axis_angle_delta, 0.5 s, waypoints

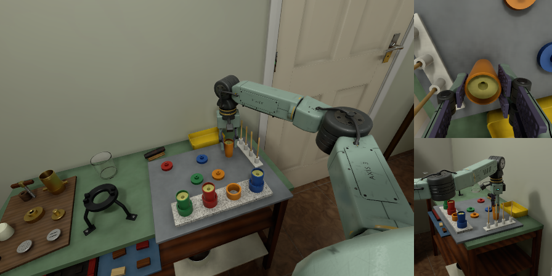R 830 158 79, 0 -1 -100, 0 100 -1, 39. Base. Camera 184 201 596, 80 6 -60, 1 -100 -8

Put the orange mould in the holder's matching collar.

position: -8.7 0.1 4.8; rotation: 0.32 -0.35 -0.88 0.5; gripper: 3.6
base: 0.0 0.0 0.0
